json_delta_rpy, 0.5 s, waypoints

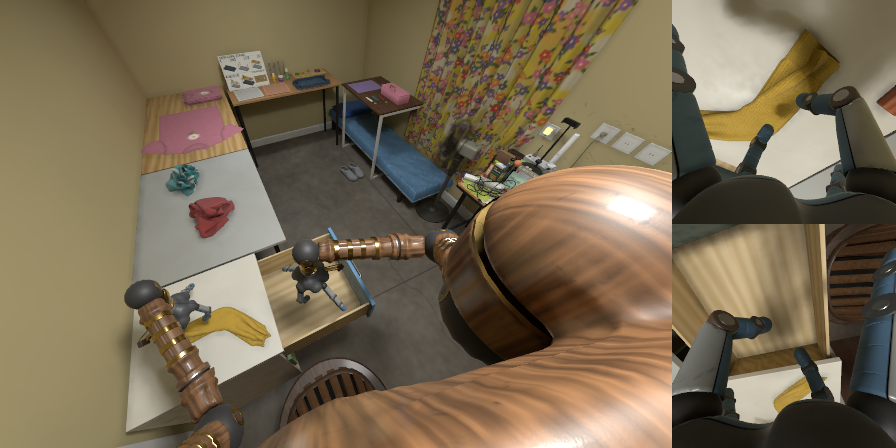R 450 -122 889, 0 0 -100, -48 88 0, 54, tips 0 -37 179, 142 0 161, 0 37 179, -146 0 157. L 567 331 847, 0 0 -100, 12 99 0, 54, tips 0 37 179, 146 0 158, 0 -37 179, -146 0 157. Base. Camera 102 -36 1754, 54 -29 -79, -48 -88 0

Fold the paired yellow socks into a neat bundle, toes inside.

{"right": {"position": {"x": -0.3, "y": 0.1, "z": 0.1}, "rotation": {"roll": -0.1, "pitch": 0.0, "yaw": 0.0}, "thumb": {"thumb_x": 0.0, "thumb_y": -0.2, "thumb_z": -0.2}, "index": {"index_x": 2.7, "index_y": 0.0, "index_z": -2.7}, "middle": {"middle_x": 0.1, "middle_y": 0.4, "middle_z": -0.5}, "ring": {"ring_x": 0.3, "ring_y": 0.0, "ring_z": 0.7}}, "left": {"position": {"x": 0.1, "y": -1.8, "z": 0.3}, "rotation": {"roll": 0.0, "pitch": -0.1, "yaw": -2.2}, "thumb": {"thumb_x": 0.0, "thumb_y": 0.0, "thumb_z": 0.2}, "index": {"index_x": -0.4, "index_y": 0.0, "index_z": 0.2}, "middle": {"middle_x": 0.0, "middle_y": -0.2, "middle_z": 0.1}, "ring": {"ring_x": 0.5, "ring_y": 0.0, "ring_z": 0.7}}, "base": {"forward": 0.0, "left": -0.2, "turn_left": 0.0}}
